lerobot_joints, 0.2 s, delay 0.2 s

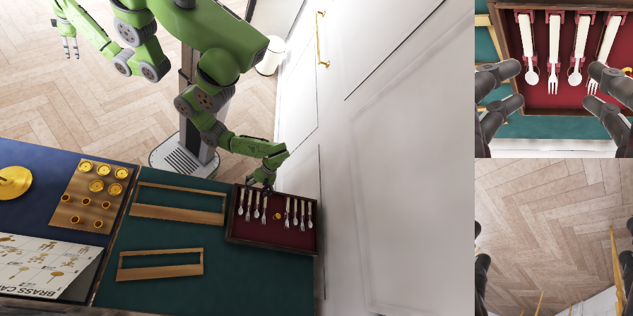R joints 76 -22 75 75 125 142 -12, 187 -619 188, 8 -30 -95, 49 84 -23, 126, tips 18 -74 147, 18 74 147, -18 74 147, -18 -74 147. L joints 97 -35 75 87 122 165 -41, 104 538 167, 24 15 -96, -53 85 0, 59, tips 18 38 146, 18 -38 146, -18 -38 146, -18 38 146. Torso joints 670. Base. Camera 529 501 1100, -46 -12 -88, -63 75 22
{"right_j1.pos": 75.9, "right_j2.pos": -21.8, "right_j3.pos": 75.0, "right_j4.pos": 74.7, "right_j5.pos": 125.0, "right_j6.pos": 141.7, "right_j7.pos": -12.5, "right_grip.pos": 100, "right_thumb_x.pos": 18.4, "right_thumb_y.pos": -73.8, "right_thumb_z.pos": 146.7, "right_index_x.pos": 18.4, "right_index_y.pos": 73.7, "right_index_z.pos": 146.7, "right_middle_x.pos": -18.4, "right_middle_y.pos": 73.7, "right_middle_z.pos": 146.7, "right_ring_x.pos": -18.4, "right_ring_y.pos": -73.7, "right_ring_z.pos": 146.7, "left_j1.pos": 97.1, "left_j2.pos": -35.4, "left_j3.pos": 75.3, "left_j4.pos": 86.9, "left_j5.pos": 122.0, "left_j6.pos": 165.0, "left_j7.pos": -41.0, "left_grip.pos": 47, "left_thumb_x.pos": 18.2, "left_thumb_y.pos": 37.7, "left_thumb_z.pos": 146.4, "left_index_x.pos": 18.4, "left_index_y.pos": -37.7, "left_index_z.pos": 146.4, "left_middle_x.pos": -18.4, "left_middle_y.pos": -37.5, "left_middle_z.pos": 146.4, "left_ring_x.pos": -18.4, "left_ring_y.pos": 37.6, "left_ring_z.pos": 146.3, "t1.pos": 670.3, "forward.pos": 0.0, "left.pos": 0.0, "turn_left.pos": 0.0}

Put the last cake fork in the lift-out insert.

{"right_j1.pos": 75.9, "right_j2.pos": -21.8, "right_j3.pos": 75.0, "right_j4.pos": 74.7, "right_j5.pos": 125.0, "right_j6.pos": 141.7, "right_j7.pos": -12.5, "right_grip.pos": 100, "right_thumb_x.pos": 18.4, "right_thumb_y.pos": -73.8, "right_thumb_z.pos": 146.7, "right_index_x.pos": 18.4, "right_index_y.pos": 73.6, "right_index_z.pos": 146.7, "right_middle_x.pos": -18.4, "right_middle_y.pos": 73.6, "right_middle_z.pos": 146.7, "right_ring_x.pos": -18.4, "right_ring_y.pos": -73.6, "right_ring_z.pos": 146.7, "left_j1.pos": 101.2, "left_j2.pos": -44.1, "left_j3.pos": 88.8, "left_j4.pos": 80.9, "left_j5.pos": 122.4, "left_j6.pos": 165.0, "left_j7.pos": -45.1, "left_grip.pos": 48, "left_thumb_x.pos": 18.2, "left_thumb_y.pos": 38.0, "left_thumb_z.pos": 146.4, "left_index_x.pos": 18.4, "left_index_y.pos": -38.5, "left_index_z.pos": 146.4, "left_middle_x.pos": -18.4, "left_middle_y.pos": -38.1, "left_middle_z.pos": 146.4, "left_ring_x.pos": -18.4, "left_ring_y.pos": 38.2, "left_ring_z.pos": 146.3, "t1.pos": 670.3, "forward.pos": 0.2, "left.pos": -0.2, "turn_left.pos": 0.0}
